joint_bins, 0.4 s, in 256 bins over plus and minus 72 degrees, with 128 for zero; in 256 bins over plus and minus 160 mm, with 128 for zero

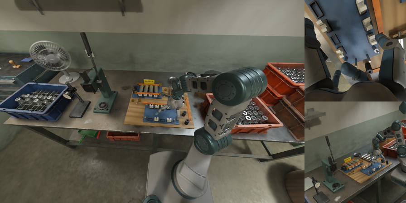R joints 31 -58 5 129 -1 46 97, 457 50 909, -1 1 -100, 35 -94 -1, 84, tips 0 -126 135, 85 0 158, 0 -24 99, -85 0 158. Torso joints 576. Base. Head 4 50. Camera 17 168 1544, 64 5 -77, 8 -100 0

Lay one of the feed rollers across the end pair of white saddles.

133 137 145 103 128 135 60 133 128 128 128 128 128 128 128 128 128 128 128 128 128 128 128 128 128 128
